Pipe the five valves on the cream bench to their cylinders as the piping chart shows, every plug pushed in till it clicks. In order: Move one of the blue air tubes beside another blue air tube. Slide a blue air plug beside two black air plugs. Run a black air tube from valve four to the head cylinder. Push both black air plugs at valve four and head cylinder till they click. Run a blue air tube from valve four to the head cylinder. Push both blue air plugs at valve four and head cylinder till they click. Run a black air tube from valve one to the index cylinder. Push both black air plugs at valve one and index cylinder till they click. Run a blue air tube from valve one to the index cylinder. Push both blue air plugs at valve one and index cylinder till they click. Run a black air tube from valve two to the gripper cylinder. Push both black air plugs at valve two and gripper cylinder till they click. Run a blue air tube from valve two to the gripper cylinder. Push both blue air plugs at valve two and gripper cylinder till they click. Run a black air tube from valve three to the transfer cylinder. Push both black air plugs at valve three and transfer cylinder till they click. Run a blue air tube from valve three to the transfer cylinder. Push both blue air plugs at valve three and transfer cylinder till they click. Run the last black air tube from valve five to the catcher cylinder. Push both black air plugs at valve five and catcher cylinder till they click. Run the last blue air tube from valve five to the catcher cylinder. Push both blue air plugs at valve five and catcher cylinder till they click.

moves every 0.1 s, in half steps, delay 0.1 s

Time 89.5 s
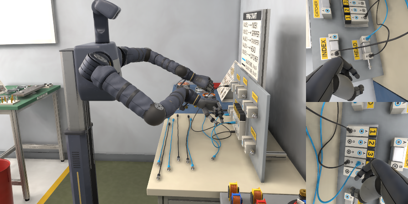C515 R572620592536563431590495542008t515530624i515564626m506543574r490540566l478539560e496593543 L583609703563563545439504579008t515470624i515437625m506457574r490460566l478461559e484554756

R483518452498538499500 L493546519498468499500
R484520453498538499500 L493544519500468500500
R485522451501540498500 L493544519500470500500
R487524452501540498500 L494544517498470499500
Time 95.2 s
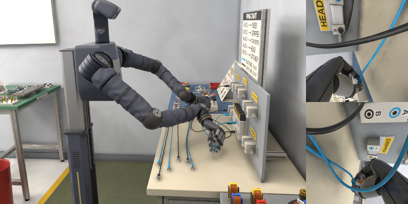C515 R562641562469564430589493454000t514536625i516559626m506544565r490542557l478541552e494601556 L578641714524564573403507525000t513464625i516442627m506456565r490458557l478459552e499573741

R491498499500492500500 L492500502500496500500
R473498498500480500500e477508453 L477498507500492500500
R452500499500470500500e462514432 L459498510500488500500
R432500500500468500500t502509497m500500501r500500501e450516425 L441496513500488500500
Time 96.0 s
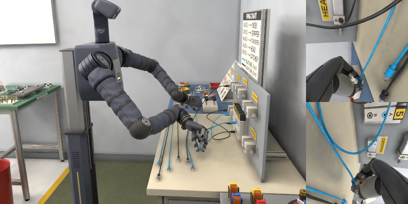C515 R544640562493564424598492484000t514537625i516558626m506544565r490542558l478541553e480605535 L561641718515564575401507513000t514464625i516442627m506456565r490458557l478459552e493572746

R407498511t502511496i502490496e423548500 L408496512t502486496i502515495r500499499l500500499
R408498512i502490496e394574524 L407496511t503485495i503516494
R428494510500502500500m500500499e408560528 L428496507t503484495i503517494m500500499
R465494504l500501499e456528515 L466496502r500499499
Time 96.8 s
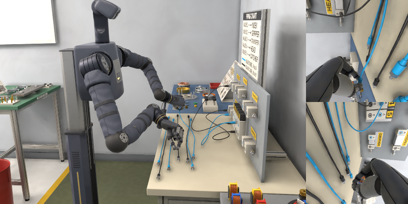C515 R520639565497564424599492489000t515542624i517552625m506545563r490543556l478542551e457617535 L537640721513564576401507511000t513464625i516442627m506455563r490457556l478458551e483570754

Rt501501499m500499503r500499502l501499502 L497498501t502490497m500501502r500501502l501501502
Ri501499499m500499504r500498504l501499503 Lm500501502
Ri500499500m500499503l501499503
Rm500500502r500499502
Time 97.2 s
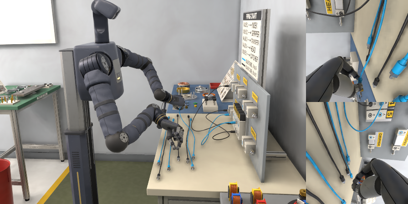C515 R519639565497564423599492489000t515541623i517553625m506544565r490542558l478541552e458617535 L537639721513564576401507511000t513464625i516442627m506456565r490458558l478459552e483570754

Rt500497501i499502501m500499508r500499507l501498506
R503500499t500490501i499509501m500500505r500499504l500499503
R516502500t500489501i499510500e496508514
R531506503i499507500m500500502r500500502l500500502e494516529
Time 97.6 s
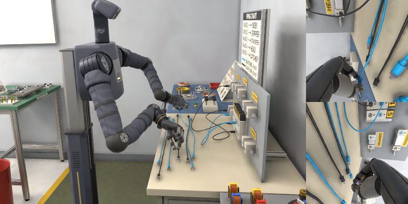C515 R520639565497564423599492489000t515538624i516556626m507543572r490540564l479539558e458617535 L537639721513564576401507511000t513464625i516442627m506456565r490458558l478459553e483570754

R547510503500502500500t500497500m500500502l500500502e497520543
R558510505e503520549
R561510504500502500500m500500501e511514547
R555510503500502500500
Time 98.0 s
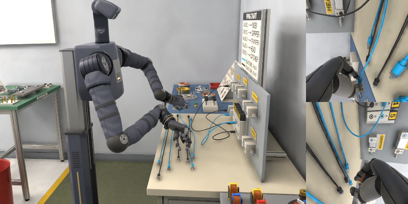C515 R529641565496564423599493488008t515530624i515563626m507544573r490540566l478539559e457621543 L537639721513564576401507511000t513464625i516442627m506456565r490458558l478459553e483570754

R543508503
R529506502
R514504499
R504500500
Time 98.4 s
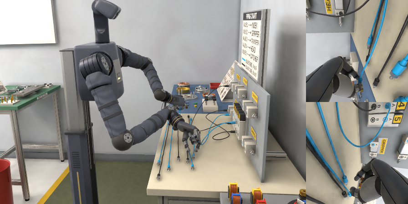C515 R539643566494564423599493487008t515530624i515563626m507543574r490540566l478539559e462621549 L537639721513564576401507511000t513464625i516442627m506456565r490458558l478459553e483570754

hold
hold
R501510498500502500500
R502522497
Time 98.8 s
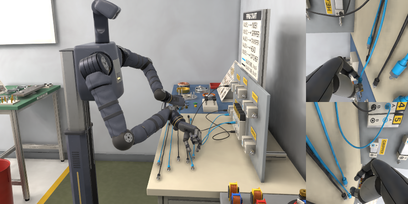C515 R539643566495564424599493487008t515530624i515563626m507543574r490540566l478539559e462621549 L537639721513564576401507511000t513464625i516442627m506456565r490458558l478459553e483570754

R501524498500502500500
R500520500
R501516498
R504512498
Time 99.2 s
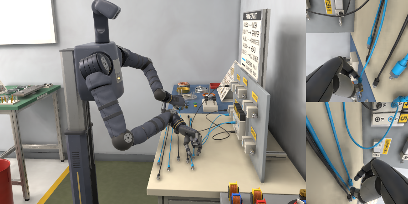C515 R540648566494564423599493486008t515530624i515563626m507543574r490540566l478539559e461622550 L537639721513564576401507511000t513464625i516442627m506456565r490458558l478459553e483570754

R508508498
R510504499501500498500
R510502499
R510502499
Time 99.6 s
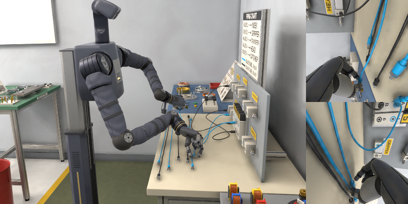C515 R541649565494564424599492485008t514530624i515563626m507543574r490540566l478539559e462622550 L537639721513564576401507511000t513464625i516442627m506456565r490458558l478459553e483570754

R507506500
R503510499t502501500
R501512498
R499512497
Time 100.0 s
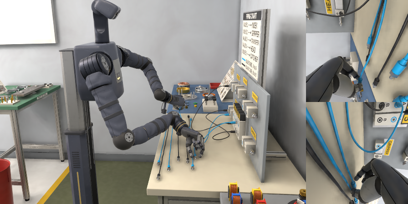C515 R542650566494564424599492486009t512529624i515563626m507543574r490540566l478539559e463622551 L537639721513564576401507511000t513464625i516442627m506456565r490458558l478459553e483570754

Rt506501501
R500510496t507502501
Rt508502501 Lt501489497m500500501
hold
Rt507507500i501495500
